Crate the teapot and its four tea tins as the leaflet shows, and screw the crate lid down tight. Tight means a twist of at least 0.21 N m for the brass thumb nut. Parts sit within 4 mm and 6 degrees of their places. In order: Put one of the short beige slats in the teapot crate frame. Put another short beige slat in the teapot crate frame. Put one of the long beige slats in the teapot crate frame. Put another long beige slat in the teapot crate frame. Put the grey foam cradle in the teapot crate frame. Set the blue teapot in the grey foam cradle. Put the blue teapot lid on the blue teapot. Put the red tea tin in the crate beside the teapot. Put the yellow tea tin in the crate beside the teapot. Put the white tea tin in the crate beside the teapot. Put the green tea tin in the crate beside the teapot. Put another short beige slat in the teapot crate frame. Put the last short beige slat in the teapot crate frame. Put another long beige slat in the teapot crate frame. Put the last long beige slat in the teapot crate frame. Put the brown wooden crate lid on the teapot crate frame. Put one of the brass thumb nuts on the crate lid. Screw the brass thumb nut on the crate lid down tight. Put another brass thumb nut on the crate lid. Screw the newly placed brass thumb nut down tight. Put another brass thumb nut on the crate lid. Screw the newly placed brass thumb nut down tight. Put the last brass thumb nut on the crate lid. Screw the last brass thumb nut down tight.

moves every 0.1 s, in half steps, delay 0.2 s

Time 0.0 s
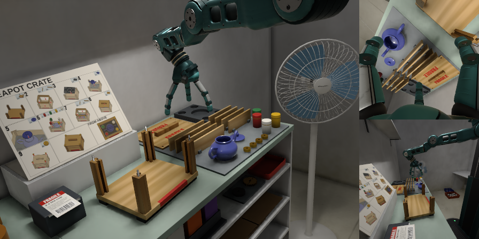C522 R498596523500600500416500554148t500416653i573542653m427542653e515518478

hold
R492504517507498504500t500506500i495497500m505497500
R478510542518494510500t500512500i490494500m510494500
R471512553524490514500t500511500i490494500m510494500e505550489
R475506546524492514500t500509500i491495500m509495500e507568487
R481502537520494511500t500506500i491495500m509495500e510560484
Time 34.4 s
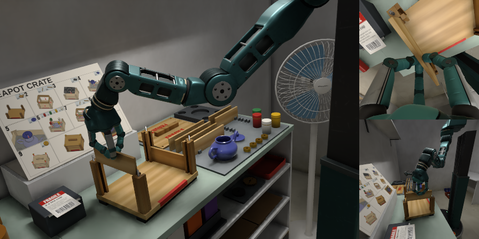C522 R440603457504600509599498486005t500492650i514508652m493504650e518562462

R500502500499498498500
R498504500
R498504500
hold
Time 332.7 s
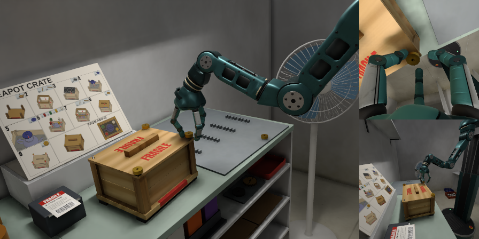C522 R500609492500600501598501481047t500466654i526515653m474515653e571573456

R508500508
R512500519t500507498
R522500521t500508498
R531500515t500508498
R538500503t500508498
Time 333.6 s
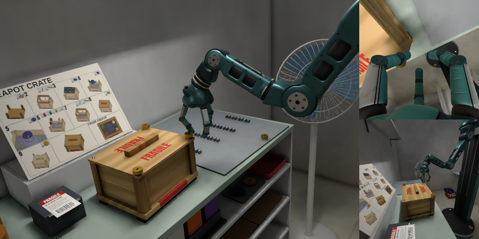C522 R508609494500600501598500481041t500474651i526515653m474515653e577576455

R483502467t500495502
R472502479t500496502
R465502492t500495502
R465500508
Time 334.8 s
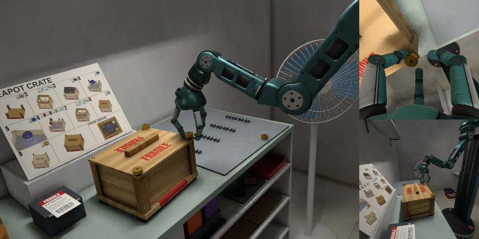C522 R501609495500600500598500482048t500464654i526515653m474515653e572573457

R534500487t500505499
R527500473
R517500463t500506498
R498500456
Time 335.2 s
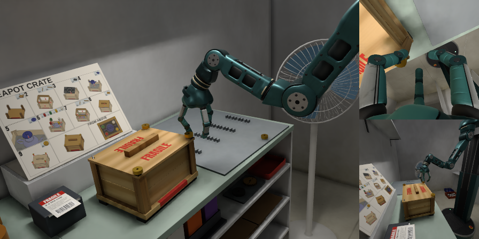C522 R508609495500600501598500481046t500467653i526515653m474515653e576576455

R481502459
R469502474
R463502491t500497501
R465500508t500497502
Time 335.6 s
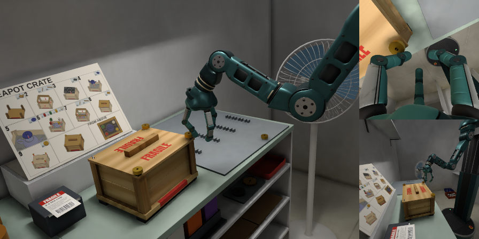C522 R507609487500600501598500481042t500473651i526515653m474515653e576576452

R471500520t500494502
R483500529t500494502
R493500537t500494502
R505500540
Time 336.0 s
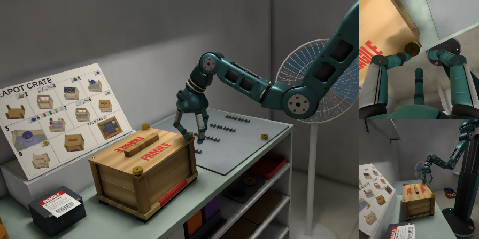C522 R500609487500600500598500482043t500472652i526515653m474515653e571573454

R514500538
R524500528t500503499
R531500515t500504499
R535500500t500504499
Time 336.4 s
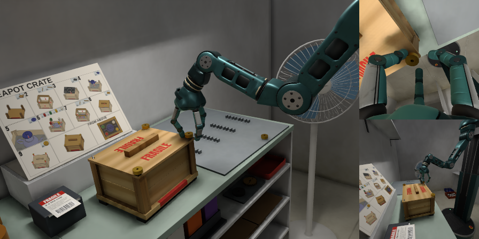C522 R501609494500600501598500482047t500465654i526515653m474515653e572573457

R534500487t500505499
R525500473t500505499
R515500462t500504499
R497500458t500502499
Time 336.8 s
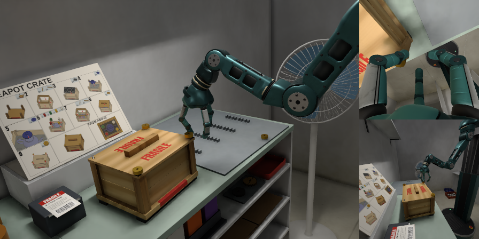C522 R508609495500600501598500481045t500468653i526515653m474515653e576576455

R482502461
R469502474t500498500
R463502491
R465500510t500497501
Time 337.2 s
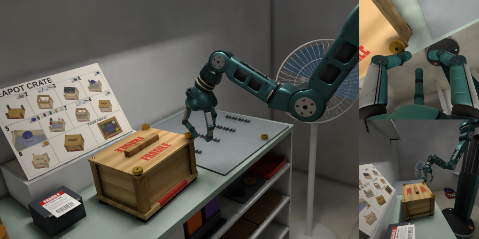C522 R507609487500600501598500481042t500474651i526515653m474515653e576577452

R470500522t500495502
R483500529t500494502
R494498536
R501500531t500497501
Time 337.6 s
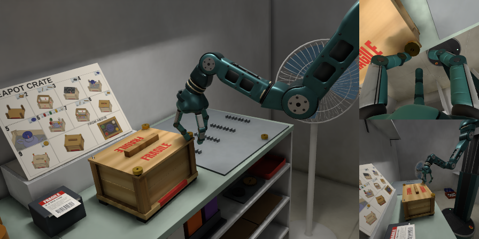C522 R500609487500600500598500482043t500472652i526515653m474515653e571573454

Rt500501500
Rt500502499
Rt500503499
R504500499t500504499
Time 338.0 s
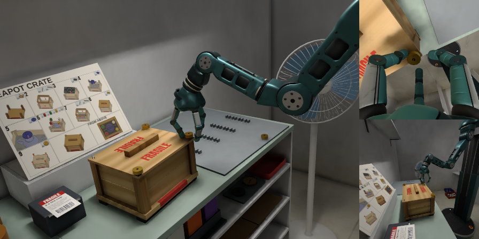C522 R499609492500600500598500482047t500465654i526515653m474515653e571573456

R504500501t500506498
R507500512
R513500522t500507498
R523500524t500508498
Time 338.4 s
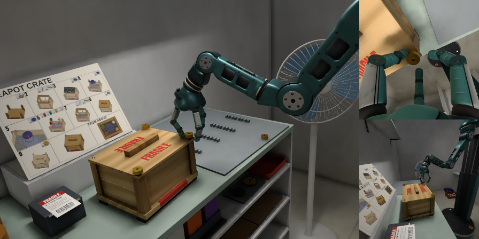C522 R500609492500600501598500482047t500466653i526515653m474515653e571573456

R533498516
R538500503t500508498
R538500488
R529500474t500506498
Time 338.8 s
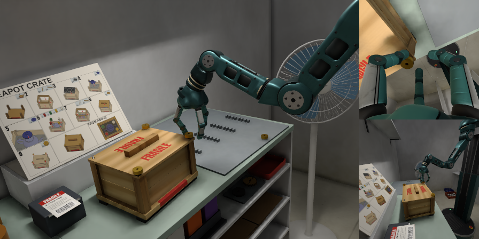C522 R504609496500600501598500481045t500468653i526515653m474515653e574574457

R517500463
R499500461t500498501
R483502465t500495502
R472502479
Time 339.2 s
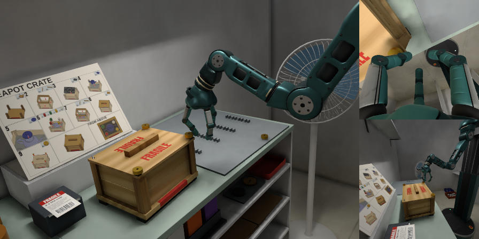C522 R509609490500600501598500481041t500475651i526515653m474515653e577577453

R465500492t500495502
R465500508t500495501
R468500521t500494502
R481500530t500494501
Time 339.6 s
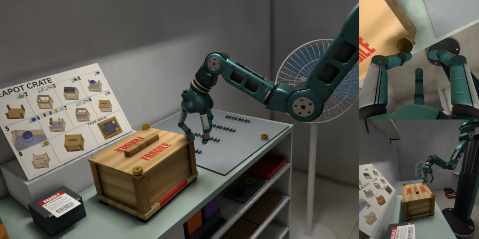C522 R502609486500600501598500482042t500473652i526515653m474515653e573575453

R493500537t500495501
R505500538
R515500534
R523500526t500503500
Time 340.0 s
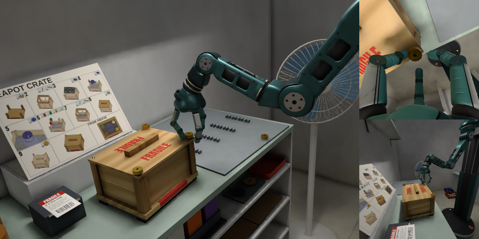C522 R499609491500600501598500482047t500465653i526515653m474515653e571573456

R529500515t500504499
R535500500t500505499
R534500487t500505499
R527500473
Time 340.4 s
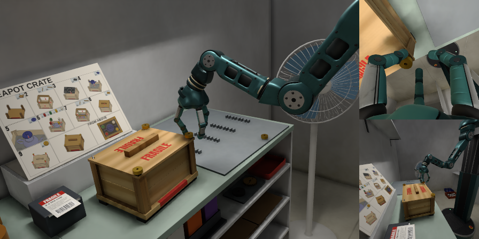C522 R504609496500600501598500481047t500466653i526515653m474515653e574574457

R515500462t500505499
R498500456t500503499
R481500459
R469502474t500498500
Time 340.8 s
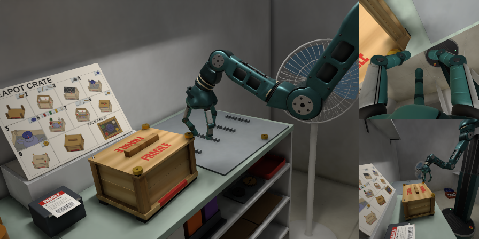C522 R509609491500600501598500481042t500473652i526515653m474515653e578577453

R463502491t500497501
R465500508
R470498522t500495502
R483498529t500495501
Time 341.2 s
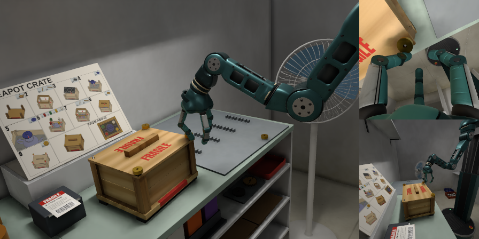C522 R503609486500600501598500482042t500474651i526515653m474515653e573575453

R493500537t500495501
R505500540t500498500
R514500538
R524500528t500503499
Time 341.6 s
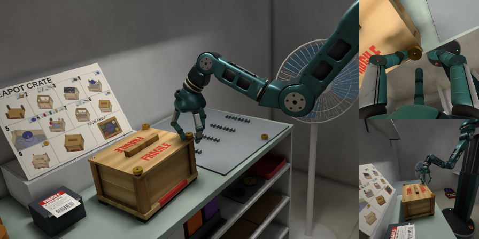C522 R499609491500600501598500482047t500466653i526515653m474515653e571573456

R532500514t500504499
R533498498t500504499
R534500485
R524500475t500504499
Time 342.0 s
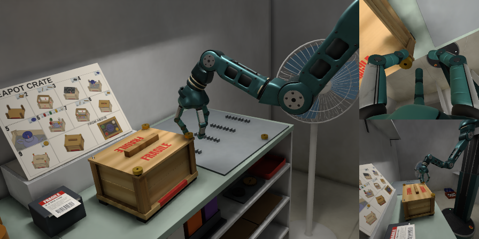C522 R505609496500600501598500481046t500467653i526515653m474515653e574574457

R514502464t500504499
R497500458
R482500461
R469502474
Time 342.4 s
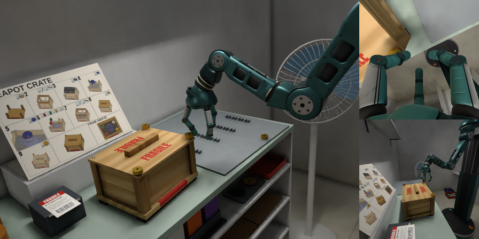C522 R509609491500600501598500481042t500473651i526515653m474515653e578577453

R463502489t500497501
R463500508
R470500522t500495502
R483500529t500494502
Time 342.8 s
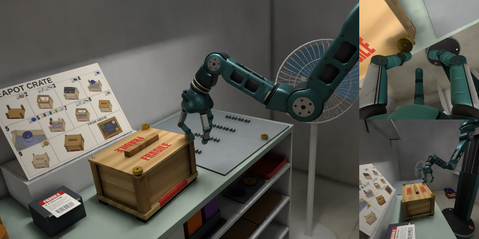C522 R503609486500600501598500482041t500474651i526515653m474515653e573575453

R494498536t500494502
R501500531t500497501
hold
Rt500502499
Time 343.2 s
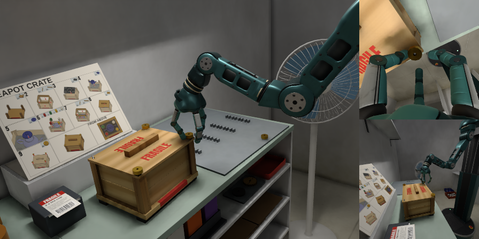C522 R499609490500600501598500482047t500466654i526515653m474515653e571573456

Rt500504499
hold
Rt500506499
R507500512t500507498
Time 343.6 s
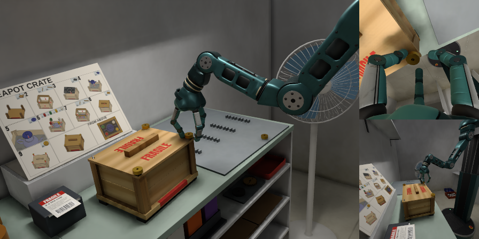C522 R500609492500600501598500482047t500465654i526515653m474515653e571573456

R513500522t500507498
R524500522t500507498
R533500516t500507498
R538500503t500508498
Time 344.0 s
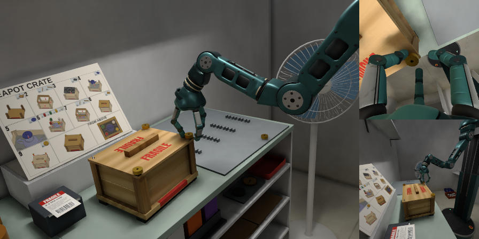C522 R501609494500600501598500482046t500467653i526515653m474515653e572573457

R538500488
R529500474t500506498
R517500463
R499500461t500498501
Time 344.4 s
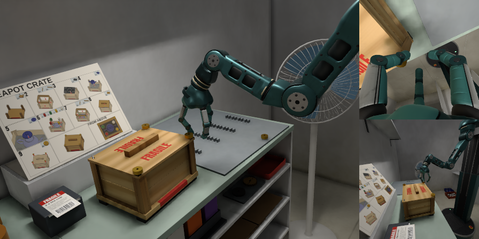C522 R508609494500600501598500481042t500473652i526515653m474515653e576576455

R485500466t500496502
R472502479t500496502
R464500494t500495501
R465500508
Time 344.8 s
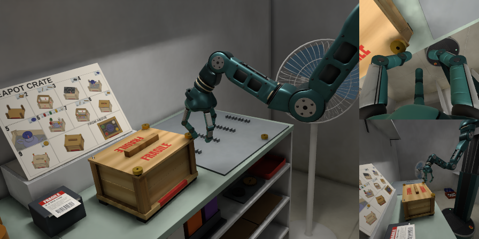C522 R506609486500600501598500481042t500473652i526515653m474515653e576577452

R469500519t500493501
R481500528
R493500537t500495501
R505500540
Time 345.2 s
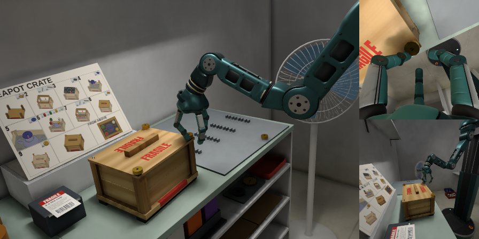C522 R500609488500600500598500482045t500469652i526515653m474515653e571574454

R514500536
R523498526t500503500
R529498517
R522500511t500504499
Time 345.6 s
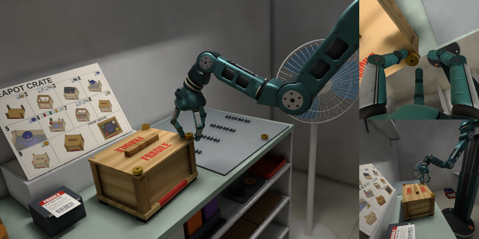C522 R502609495500600501598500481047t500465653i526515653m474515653e572573457

R509500512t500505499
R484498509t500503499
R463500500
R457502482
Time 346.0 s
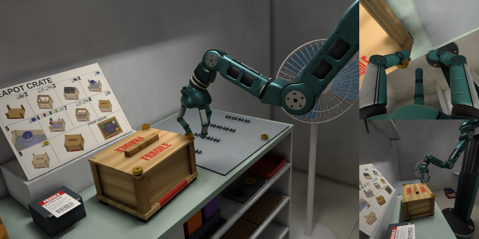C522 R504609497500600501598500481044t500469653i526515653m474515653e572573458

R464500469500496500500
R480500473500466500500
R493498488500432500500
R500498500500412500500
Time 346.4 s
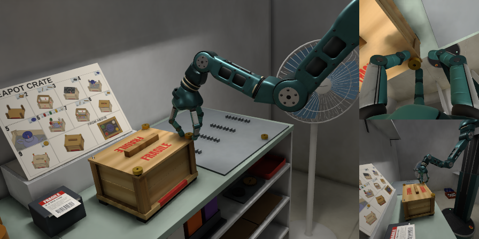C522 R496609493501600501600499491044t500470652i526515653m474515653e568570458

R501500502498408500500t500499500
R500500502498408500500
R498500501498408501500
R498500500500408502500
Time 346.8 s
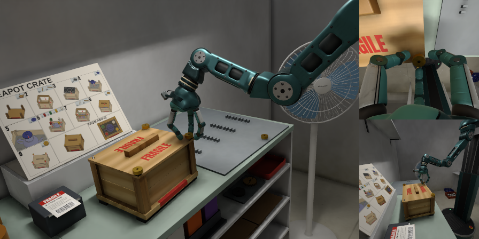C522 R496609492501600501589499546044t500470652i526515653m474515653e564565464

R500498500500408500500
R500498500500408498500
R500498502498412500500
R500500500498442500500
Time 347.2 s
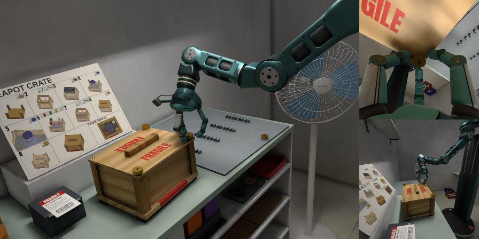C522 R496609492500600501533499594044t500469652i526515653m474515653e556554471

R500500500500476500500
R500500498
hold
Rt500502500i498499500m503498500
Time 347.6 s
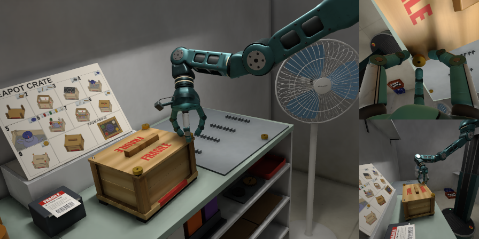C522 R496609493500600500507500600044t500469652i526515653m474515653e552548472

Rt500507500i493496500m508496500
R500502502t500512500i489494500m511494500
Rt500512500i489494500m511494500
Rt500505500i495497499m506497499
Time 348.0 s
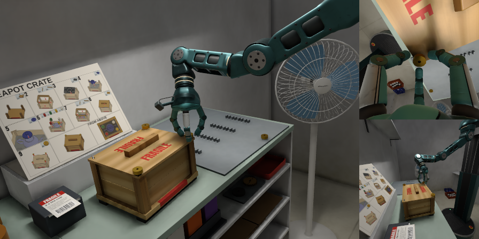C522 R496609492500600501508499600035t500474652i523513653m478513653e552548472

Rt500504498i494497497m506496497
Rt500515492i481489488m520488487
Rt500525486i469482478m531482477
Rt500528483i465480473m535480472
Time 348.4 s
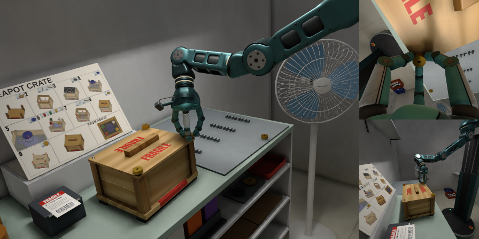C522 R496609492500600501508499600024t500480653i518510653m483510653e552548472

hold
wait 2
R498498500500504500500
R498498500500530500500
R498498500500560500500
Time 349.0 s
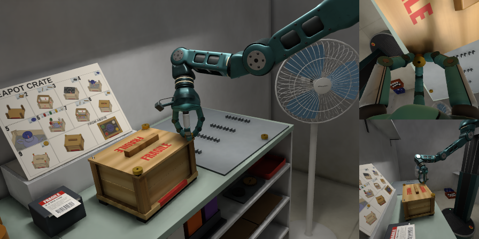C522 R496610493500600500509499600021t500481652i516509652m484509652e552548472

R498498500500578500500
R498498500500584502500
R500498500501584502500
R500498500501582502500
